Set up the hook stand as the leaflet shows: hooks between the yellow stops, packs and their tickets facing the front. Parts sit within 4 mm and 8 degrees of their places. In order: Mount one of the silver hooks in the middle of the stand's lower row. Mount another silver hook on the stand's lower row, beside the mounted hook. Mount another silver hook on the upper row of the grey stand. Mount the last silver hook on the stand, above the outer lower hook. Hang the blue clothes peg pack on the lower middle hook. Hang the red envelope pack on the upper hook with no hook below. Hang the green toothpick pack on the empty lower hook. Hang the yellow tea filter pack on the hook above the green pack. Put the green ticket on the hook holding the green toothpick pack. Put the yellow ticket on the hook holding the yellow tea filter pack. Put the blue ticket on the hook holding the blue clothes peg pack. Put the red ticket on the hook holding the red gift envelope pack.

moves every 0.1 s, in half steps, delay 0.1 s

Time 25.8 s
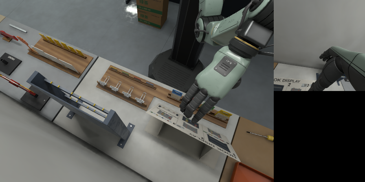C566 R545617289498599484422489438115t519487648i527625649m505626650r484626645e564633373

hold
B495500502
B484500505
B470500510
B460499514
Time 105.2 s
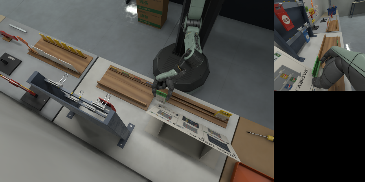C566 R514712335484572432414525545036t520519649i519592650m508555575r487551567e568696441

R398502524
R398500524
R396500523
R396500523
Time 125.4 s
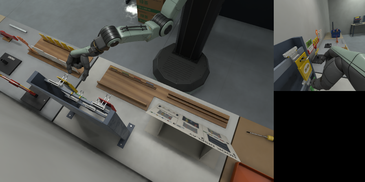C566 R416673353464570438413498549043t520514649i519599650m508553589r487548579e524676425

R557574547495500502500
R557580543495500502500
R556580545495500502500
R556580545495500502500
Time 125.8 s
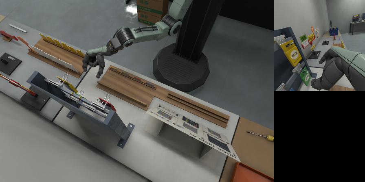C566 R427687361463567436413498549043t520514649i519599650m508553589r487548579e535686434

R555580542494500504500
R555578542494498504500
R557578543495498502500
R556578545495500502500
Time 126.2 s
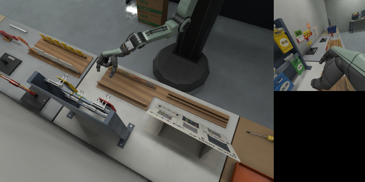C566 R439704371462563433412498548043t520514649i519599650m508553589r487548579e551695448

R554578544494500504500
R558574545494500504500
R562570547492500503500
R562560547492500503500
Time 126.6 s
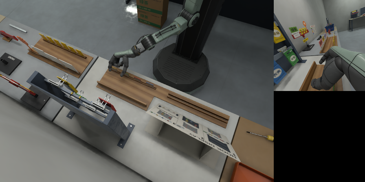C566 R452721380460559430413498548043t520514649i519599650m508553589r487548579e567699461

R556550545492500503500
R541534531
R524520518497500501500
R512508508
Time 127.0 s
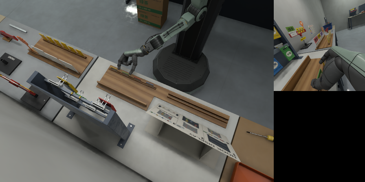C566 R463730388459555427413499548043t520514649i519599650m508553589r487548579e580698472

hold
hold
hold
R498508499496500503500i500499500
R497518496494500504500
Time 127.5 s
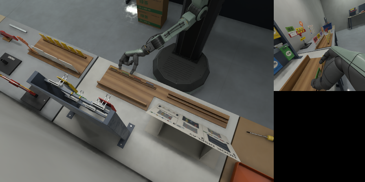C566 R464730389459555427413499548043t520514649i519599650m508553589r487548579e581698473

R495534496488500506500
R493542492485500508500
R496536494486500507500
R498524495491500505500
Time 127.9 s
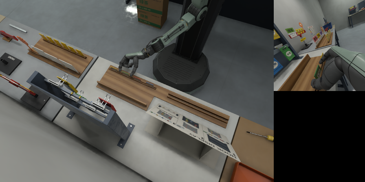C566 R463737388456546423413499549042t520514649i519598650m508553589r487548579e580698472

R499512497
hold
Rt499501500
hold
Rt499502500i500499500
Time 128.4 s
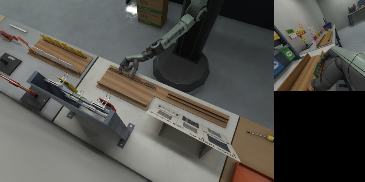C566 R462740387456542421413499549042t520514649i519598650m508553589r487548579e580698471

Rt499505500i500496500
hold
Rt499505500i500495500
Rt499504500i500494500
Rt499504500i500494500
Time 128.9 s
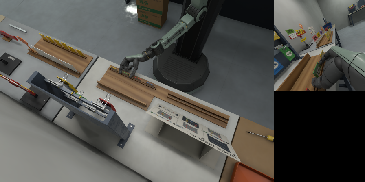C566 R462740387456543421413499549035t520519649i519593650m508553589r487548579e580698471

Rt499504500i500494500
Rt499504500i500493500
Rt499500500i500497500
Rt500504499i501494499m500500499
